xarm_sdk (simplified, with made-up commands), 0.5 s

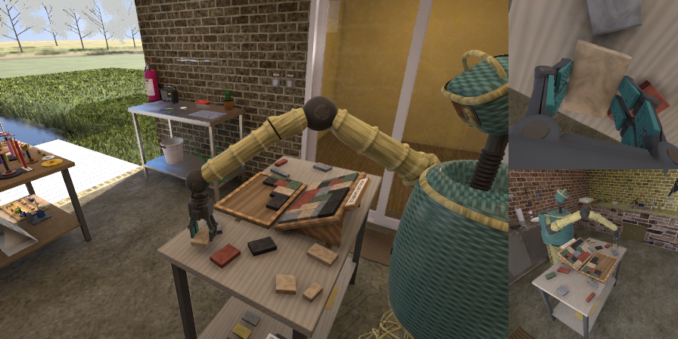R 839 185 66, 0 0 -100, -95 -31 0, 65. Base. Camera 192 806 756, 49 -76 -43, -84 -54 -1
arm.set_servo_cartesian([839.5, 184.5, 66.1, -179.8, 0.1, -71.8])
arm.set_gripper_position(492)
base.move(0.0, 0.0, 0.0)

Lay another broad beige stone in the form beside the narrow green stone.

arm.set_servo_cartesian([850.5, 111.7, 90.5, -180.2, 0.1, -74.2])
arm.set_gripper_position(416)
